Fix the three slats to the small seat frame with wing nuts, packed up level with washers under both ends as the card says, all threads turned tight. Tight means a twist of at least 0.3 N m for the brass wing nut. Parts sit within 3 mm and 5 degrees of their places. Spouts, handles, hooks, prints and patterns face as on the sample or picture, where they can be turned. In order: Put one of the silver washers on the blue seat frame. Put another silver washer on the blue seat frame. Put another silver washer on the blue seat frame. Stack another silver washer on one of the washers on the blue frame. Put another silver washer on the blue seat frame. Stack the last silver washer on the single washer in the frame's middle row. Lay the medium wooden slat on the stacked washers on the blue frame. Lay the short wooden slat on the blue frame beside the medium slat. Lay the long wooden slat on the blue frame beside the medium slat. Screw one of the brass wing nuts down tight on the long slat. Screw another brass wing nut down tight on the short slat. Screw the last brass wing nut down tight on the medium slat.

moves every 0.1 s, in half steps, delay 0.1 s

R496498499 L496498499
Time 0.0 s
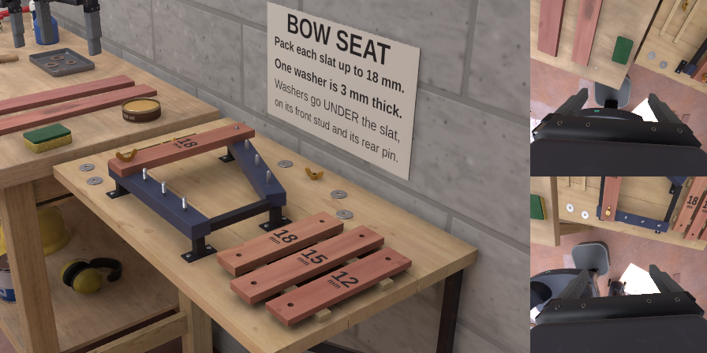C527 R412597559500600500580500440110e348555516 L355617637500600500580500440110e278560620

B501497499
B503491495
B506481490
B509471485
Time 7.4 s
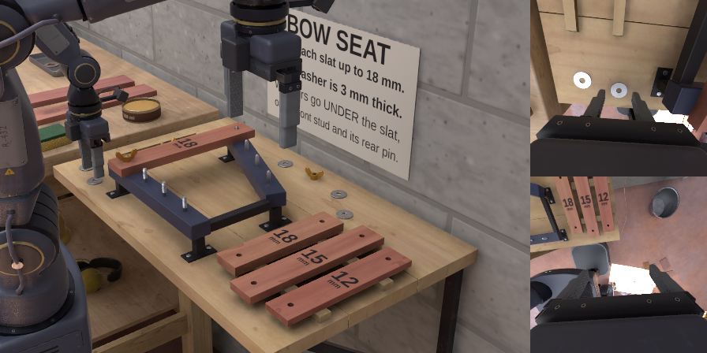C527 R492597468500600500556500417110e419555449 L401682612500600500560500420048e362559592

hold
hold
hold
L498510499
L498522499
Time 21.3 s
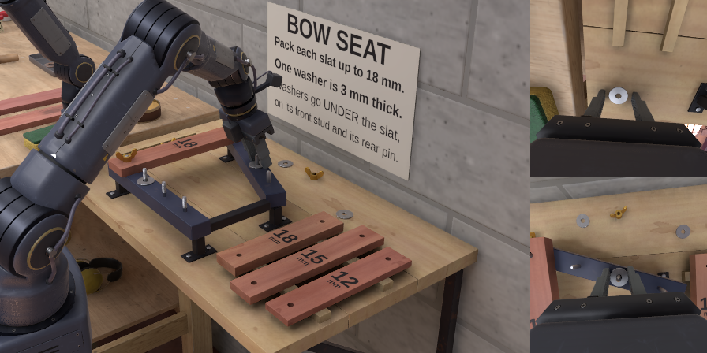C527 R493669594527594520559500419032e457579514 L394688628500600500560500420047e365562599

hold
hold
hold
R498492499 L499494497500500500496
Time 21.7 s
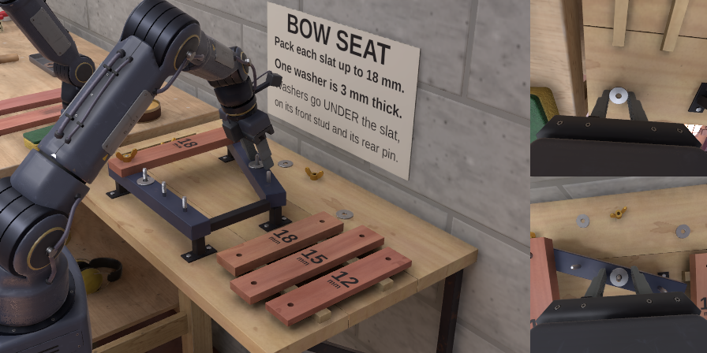C527 R493669594527594520559500419045e456579514 L394688628500600500560500420033e365562599

R498480499 L499480497
R502462496500500500503 L499454497
R507444492 L501426494
R525440484498500504500 L507406488
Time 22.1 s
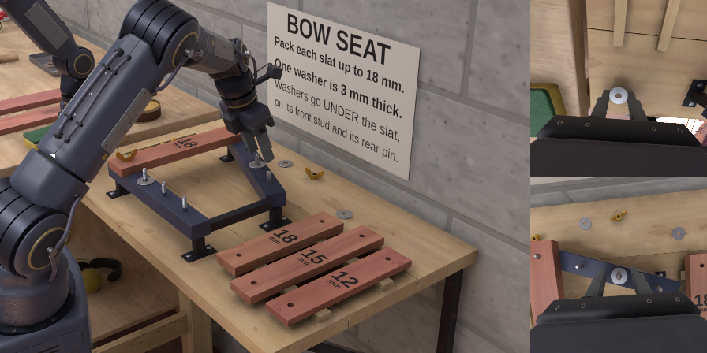C527 R493663594527594520559500419045e456578513 L394681628500600500560500420033e361561596

R552456472496500507500 L512400482
R573476462494500506500 L524404468
R586492456493500508500 L536414451
R586506456494500511500 L549438436
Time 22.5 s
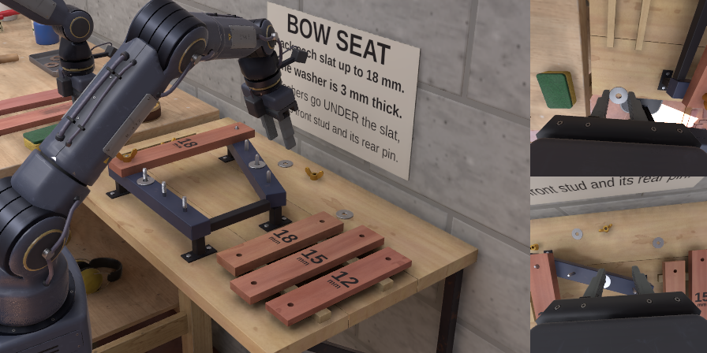C527 R505655588523596516559499419048e459579509 L398660623500600500560500420033e347556587

R587518454494500511500 L558468423
R583528457493500508500 L562488416
R580540457493500508500 L565496410
R565554465493500508500 L563500414
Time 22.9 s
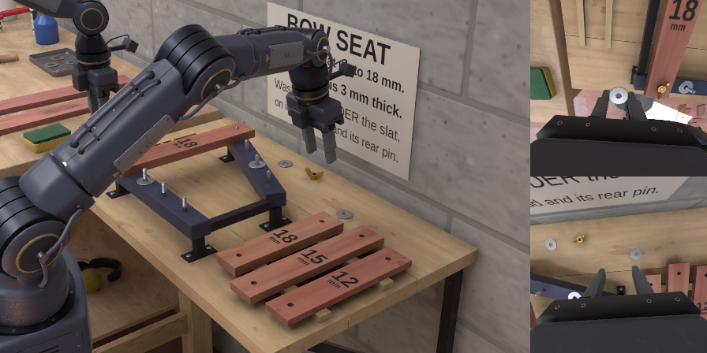C527 R524660579516598512559500420048e469588508 L411654606500600500560501420033e346555584

R552568472493500508500 L564500412
R537572479494500506500 L566500413e559496484
R519566486495500504500 L566500413e563498477
R507548492 L562498416
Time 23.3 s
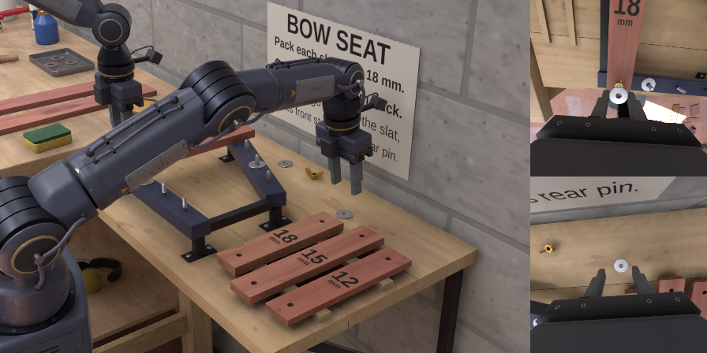C527 R535675573510599507559500420048e476603512 L426654587500600500560501420033e357555583

R501530498499500502500 L562498416
R498516499 L561498417
L557500422
L547504435
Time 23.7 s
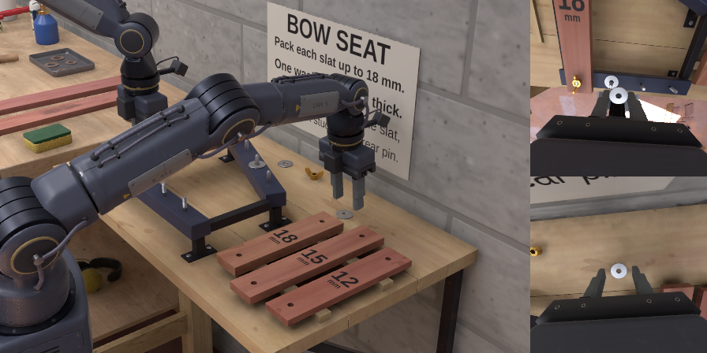C527 R535681573508599506560500420048e477608513 L440654569499600500560501420033e371555577

L535514453
L521520470
L507522488
L499516497
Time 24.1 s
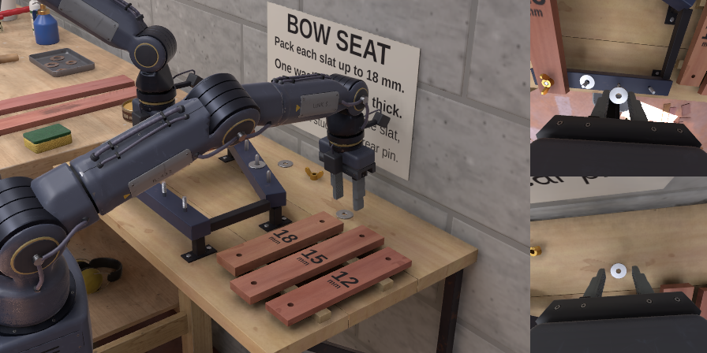C527 R536681573508599506560500420048e477608513 L447657560500600500560500420033e380557572

hold
L497500501
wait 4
L496500503
R496498500
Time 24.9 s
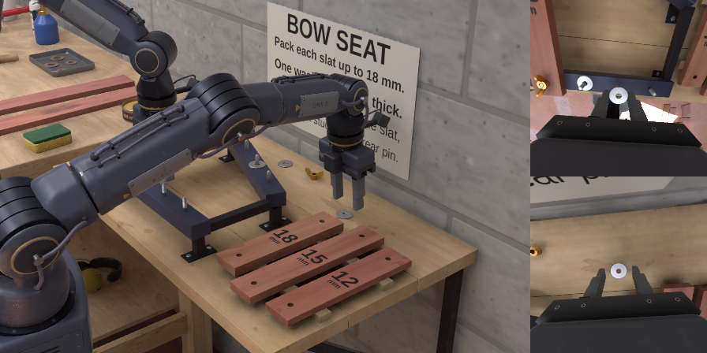C527 R535681573508599506560500420048e477608513 L447659560500600500560500420033e382558572

hold
hold
hold
R498510499 L498504499
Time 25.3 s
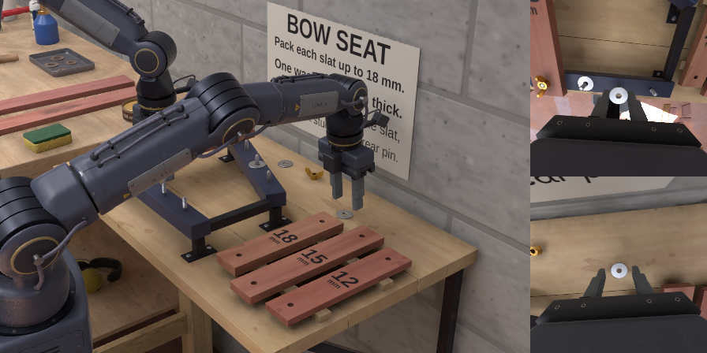C527 R535681573508599506560500420048e477608513 L446659560500600500560500420033e382558572

R500520500 L498510499
R500526500 L498514499
R498522499 L498512499
R496516498 L497512501
